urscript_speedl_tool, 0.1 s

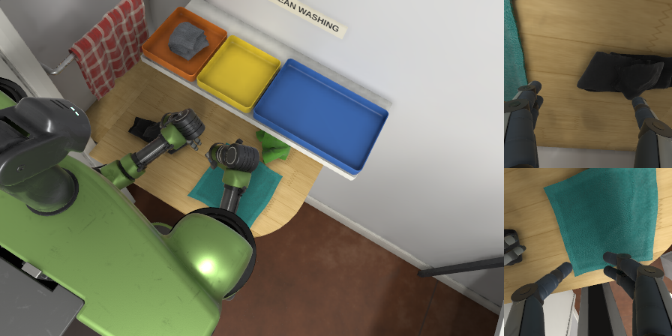R 22 1136 431, 0 100 0, 77 0 -64, 45, tips 0 -32 146, 12 30 147, -12 30 147. L -130 1187 578, 6 99 16, -88 -2 47, 126, tips 0 75 145, 12 -75 147, -12 -74 147. Base. Camera 1284, 11 93 36, 99 -11 0

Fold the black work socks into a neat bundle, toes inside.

speedl(in_tool([0.000, 0.000, 0.000, 0.00, 0.00, 0.00]), a=5) # right
rq_move(165) # right
set_thumb([0.000, 0.000, 0.000]) # right
set_index([0.000, 0.000, 0.000]) # right
set_middle([0.000, 0.000, 0.000]) # right
speedl(in_tool([0.007, 0.039, -0.019, 0.00, 0.00, 0.00]), a=5) # left
rq_move(0) # left
set_thumb([0.000, 0.000, 0.000]) # left
set_index([0.000, 0.000, 0.000]) # left
set_middle([0.000, 0.000, 0.000]) # left
set_base([0.000, 0.000, 0.00])
